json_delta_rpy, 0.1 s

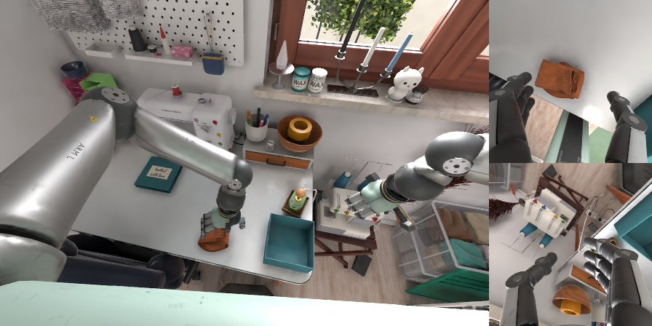R 424 -348 218, 28 -8 -96, -46 86 -21, 42, tips 0 -31 145, 23 29 147, 0 29 146, -23 29 147. L 370 93 77, -3 18 -98, 19 -96 -19, 119, tips 0 70 145, 23 -67 147, 0 -67 147, -23 -68 147. Base. Head 3 53. Camera 129 1 777, 60 4 -80, 6 -100 0

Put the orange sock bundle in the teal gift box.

{"right": {"position": {"x": -0.1, "y": 0.4, "z": 0.2}}, "left": {"position": {"x": -2.3, "y": 10.6, "z": 5.3}, "rotation": {"roll": -2.9, "pitch": -0.7, "yaw": 0.0}}}
